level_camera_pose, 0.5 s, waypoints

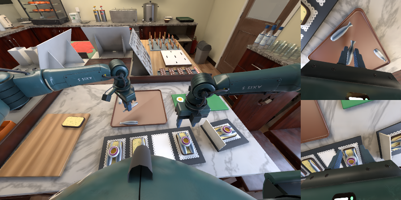R 154 402 252, 0 100 0, 100 0 8, 56. L -114 403 353, 1 100 1, -67 0 74, 19. Base. Camera 469, 0 71 71, 100 0 0
R539600313500600500600500508056 L471601338501600501433500574019 B500500500

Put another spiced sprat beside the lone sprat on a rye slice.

R542602345500600500600500508056 L477601320502600500519500598014
